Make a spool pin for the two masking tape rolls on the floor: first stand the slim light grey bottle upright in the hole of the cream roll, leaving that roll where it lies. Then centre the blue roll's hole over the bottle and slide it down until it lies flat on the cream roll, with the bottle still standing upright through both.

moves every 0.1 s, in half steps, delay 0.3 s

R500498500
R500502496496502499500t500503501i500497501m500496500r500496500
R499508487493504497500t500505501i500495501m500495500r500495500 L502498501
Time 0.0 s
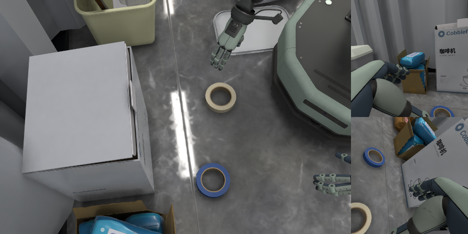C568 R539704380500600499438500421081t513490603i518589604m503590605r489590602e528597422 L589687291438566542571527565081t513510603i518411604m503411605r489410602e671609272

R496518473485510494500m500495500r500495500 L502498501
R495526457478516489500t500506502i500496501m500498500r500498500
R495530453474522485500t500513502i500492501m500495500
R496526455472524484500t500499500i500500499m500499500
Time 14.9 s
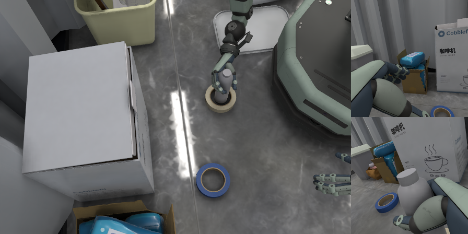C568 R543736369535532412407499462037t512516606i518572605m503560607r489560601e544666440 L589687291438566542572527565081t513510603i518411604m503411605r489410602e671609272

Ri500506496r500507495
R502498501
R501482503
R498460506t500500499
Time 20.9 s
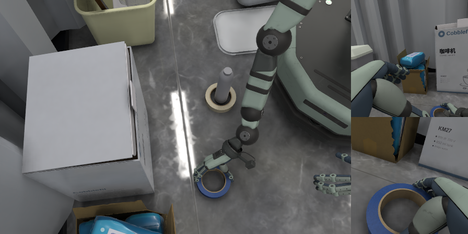C568 R530768299500580439400498497081t515479598i518597600m503596602r490595600e566682378 L589687291438566542571527565081t513510603i518411604m503411605r489410602e671609272

R498440499
R500464500t496517505i500476506r500493502
hold
Rt497516505
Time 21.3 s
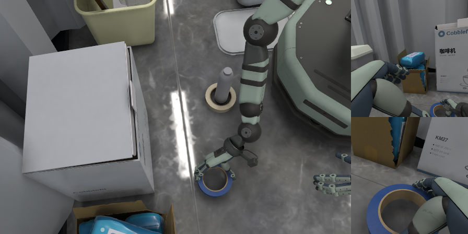C568 R531759299500580440400499497081t514479598i518597600m503596602r490595600e557679384 L589687291438566542572527565081t513510603i518411604m503411605r489410602e671609272

hold
R500488500
R500466500t496514505i499476506m501486502r500492503
R499440508500498500500
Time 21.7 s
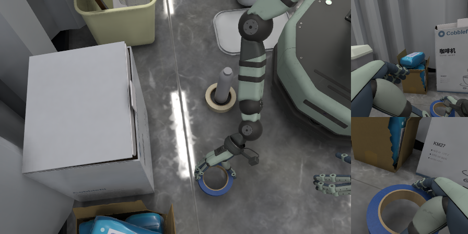C568 R531757299501580440400499497081t513479598i518597600m503596602r490595600e553678387 L589687291438566542572527565081t513510603i518411604m503411605r489410602e671609272

R501416520500494500500
R503406536500490500500t497513505r500491503e440462569
R504404549500488500500
R507412563500488500500
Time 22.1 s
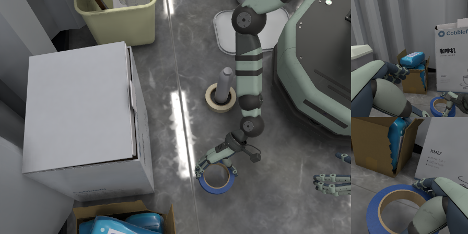C568 R531748301501580440400499496081t513478598i518596600m503595602r490595600e549675390 L589687291438566542572527565081t513510603i518411604m503411605r489410602e671609272

R506414571498488499500
R509422579498486499500
R509426585500486500500t497514505r500491503e473442595
R509434590501486498500e483440597
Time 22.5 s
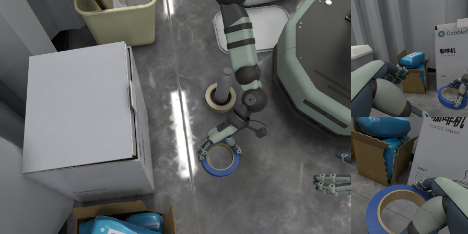C568 R532729312506580440401498488081t513477597i518596601m503595603r490594601e537666406 L589687291438566542572527565081t513510603i518411604m503411605r489410602e671609272

R508440594501486498500
R508446598500488500500t497514505i499476506r501489503
R511456601500488500500
R512468606500486500500
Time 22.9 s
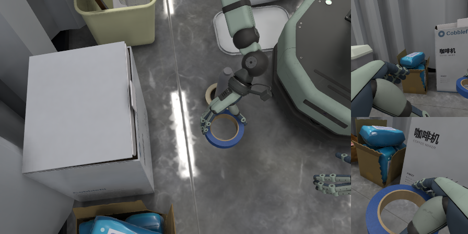C568 R534715330512580441402499479081t514477597i518596601m503595603r490594601e531654425 L589687291438566542572527565081t513510603i518411604m503411605r489410602e671609272

R511478608500486500500
R512488610498488499500
R513498608498490499500
R510512599500492500500
